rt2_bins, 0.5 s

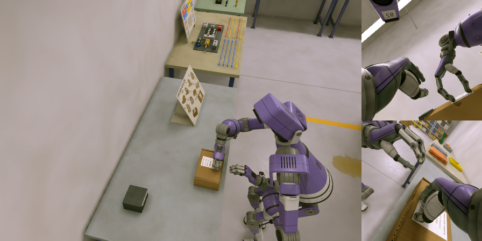R 404 3 874, 0 0 -100, 1 100 0, 39, tips 15 20 124, 21 73 125, 3 74 125, -13 74 121. L 322 76 932, 97 -1 -26, -26 0 -97, 20, tips 16 -29 125, 21 -64 125, 4 -64 125, -12 -64 121. Base. Camera 435 997 2202, 15 -69 -71, -97 -24 2

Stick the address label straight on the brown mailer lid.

0 122 80 172 135 127 107 108 127 125 128 128 131 128 128 131 127 128 130 128 128 128 128 128 128 128 201 128 128 128 128 128 128 128 128 128 128 128 128 128 128 128
